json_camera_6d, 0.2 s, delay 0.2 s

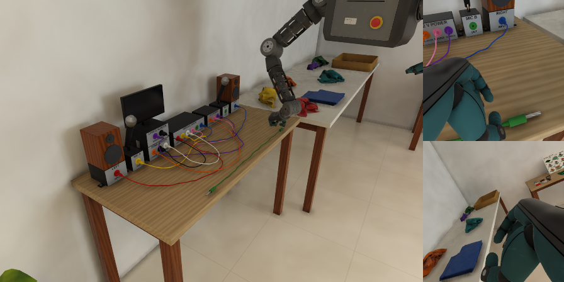R 1012 -366 1462, -51 6 86, 76 -43 48, 9, tips 18 30 106, 18 64 108, 7 43 75, -10 40 66. L 388 -90 1647, 28 60 74, 81 27 -53, 8, tips 17 -31 107, 18 -64 108, 6 -43 74, -10 -40 66. Base. Camera 726, -1 -89 -46
{"right": {"position": [1.012, -0.366, 1.462], "rotation": [-0.397, -0.901, -0.175, 0.764, -0.430, 0.482], "gripper": 0.009, "thumb": [0.018, 0.030, 0.106], "index": [0.018, 0.064, 0.108], "middle": [0.007, 0.043, 0.075], "ring": [-0.010, 0.040, 0.066]}, "left": {"position": [0.388, -0.090, 1.647], "rotation": [0.521, -0.749, 0.409, 0.805, 0.271, -0.528], "gripper": 0.008, "thumb": [0.017, -0.031, 0.107], "index": [0.018, -0.064, 0.108], "middle": [0.006, -0.043, 0.074], "ring": [-0.010, -0.040, 0.066]}, "base": [0.000, 0.000, 0.000]}

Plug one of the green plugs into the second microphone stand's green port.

{"right": {"position": [1.012, -0.366, 1.462], "rotation": [-0.397, -0.901, -0.175, 0.764, -0.430, 0.482], "gripper": 0.009, "thumb": [0.018, 0.030, 0.106], "index": [0.017, 0.064, 0.108], "middle": [0.007, 0.043, 0.075], "ring": [-0.010, 0.040, 0.066]}, "left": {"position": [0.394, -0.064, 1.659], "rotation": [0.537, -0.743, 0.399, 0.791, 0.280, -0.544], "gripper": 0.009, "thumb": [0.017, -0.030, 0.107], "index": [0.018, -0.064, 0.108], "middle": [0.006, -0.043, 0.073], "ring": [-0.010, -0.040, 0.065]}, "base": [0.000, 0.000, 0.000]}
